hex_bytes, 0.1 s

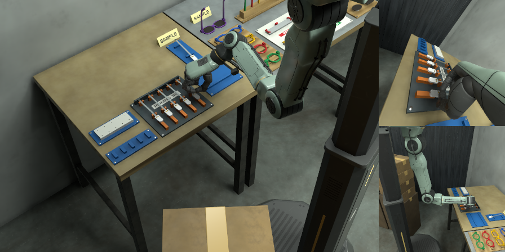R -39 1296 1309, -17 98 -3, -97 -17 -15, 0, tips 22 48 128, 25 63 131, 8 53 78, -13 51 69. Base. Camera 1324, -3 75 66, 100 5 0

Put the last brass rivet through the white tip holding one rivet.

8027FC819800800800FFF800800800800800800800800800800800800800800800
